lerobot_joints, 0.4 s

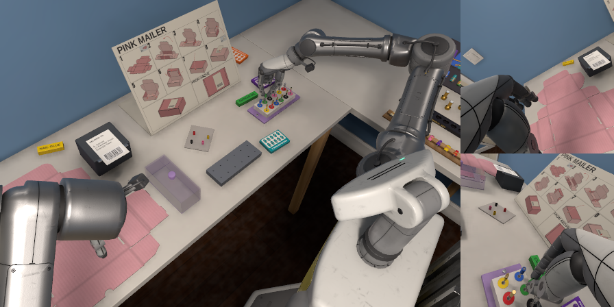R joints 61 106 -70 107 126 -39 -23, 545 -507 68, -2 16 -99, 88 48 6, 0, tips 17 41 135, 17 60 135, 7 49 68, -11 46 61. L joints 98 88 -55 109 -86 91 -134, 509 281 335, 0 0 -100, -100 0 0, 104, tips 9 10 133, 25 -112 135, 6 -113 135, -11 -113 131. Torso joints 518. Camera 143 417 977, 30 -54 -78, -82 -56 7
{"right_j1.pos": 60.6, "right_j2.pos": 105.5, "right_j3.pos": -70.0, "right_j4.pos": 107.5, "right_j5.pos": 126.5, "right_j6.pos": -39.4, "right_j7.pos": -23.2, "right_grip.pos": 0, "right_thumb_x.pos": 16.9, "right_thumb_y.pos": 40.9, "right_thumb_z.pos": 134.6, "right_index_x.pos": 17.3, "right_index_y.pos": 60.4, "right_index_z.pos": 135.5, "right_middle_x.pos": 7.3, "right_middle_y.pos": 48.6, "right_middle_z.pos": 68.2, "right_ring_x.pos": -11.0, "right_ring_y.pos": 46.1, "right_ring_z.pos": 60.5, "left_j1.pos": 97.9, "left_j2.pos": 88.1, "left_j3.pos": -55.1, "left_j4.pos": 108.9, "left_j5.pos": -86.0, "left_j6.pos": 90.8, "left_j7.pos": -134.1, "left_grip.pos": 100, "left_thumb_x.pos": 8.8, "left_thumb_y.pos": 9.9, "left_thumb_z.pos": 133.1, "left_index_x.pos": 24.9, "left_index_y.pos": -112.5, "left_index_z.pos": 134.8, "left_middle_x.pos": 6.5, "left_middle_y.pos": -112.6, "left_middle_z.pos": 135.3, "left_ring_x.pos": -11.4, "left_ring_y.pos": -113.2, "left_ring_z.pos": 131.3, "t1.pos": 518.5}

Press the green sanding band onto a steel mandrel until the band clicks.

{"right_j1.pos": 59.8, "right_j2.pos": 107.9, "right_j3.pos": -71.1, "right_j4.pos": 115.7, "right_j5.pos": 110.4, "right_j6.pos": -32.3, "right_j7.pos": -13.2, "right_grip.pos": 0, "right_thumb_x.pos": 18.0, "right_thumb_y.pos": 49.1, "right_thumb_z.pos": 131.2, "right_index_x.pos": 18.3, "right_index_y.pos": 51.7, "right_index_z.pos": 132.6, "right_middle_x.pos": 7.3, "right_middle_y.pos": 48.6, "right_middle_z.pos": 68.0, "right_ring_x.pos": -11.0, "right_ring_y.pos": 46.2, "right_ring_z.pos": 60.5, "left_j1.pos": 97.9, "left_j2.pos": 88.0, "left_j3.pos": -55.2, "left_j4.pos": 108.9, "left_j5.pos": -86.1, "left_j6.pos": 90.7, "left_j7.pos": -134.1, "left_grip.pos": 100, "left_thumb_x.pos": 8.8, "left_thumb_y.pos": 9.9, "left_thumb_z.pos": 133.1, "left_index_x.pos": 24.9, "left_index_y.pos": -112.5, "left_index_z.pos": 134.8, "left_middle_x.pos": 6.5, "left_middle_y.pos": -112.6, "left_middle_z.pos": 135.3, "left_ring_x.pos": -11.4, "left_ring_y.pos": -113.2, "left_ring_z.pos": 131.3, "t1.pos": 518.5}
